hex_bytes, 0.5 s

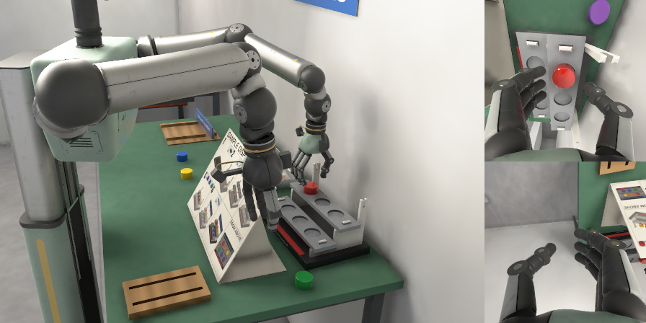R 54 486 771, 13 99 4, -28 0 96, 29, tips 0 -24 145, 23 23 147, 0 22 147, -23 22 147. L 220 637 1252, 1 100 0, 93 -1 37, 62, tips 0 40 145, 23 -38 146, 0 -40 146, -23 -39 146. Base. Camera 1617, 0 43 90, 100 -1 0

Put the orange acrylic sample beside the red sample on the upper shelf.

800800800800800800C558008008008008008008008008008008008008C56F271F8008008006F58008458008007C57FF8007CE7FD8007BC7FE800800800
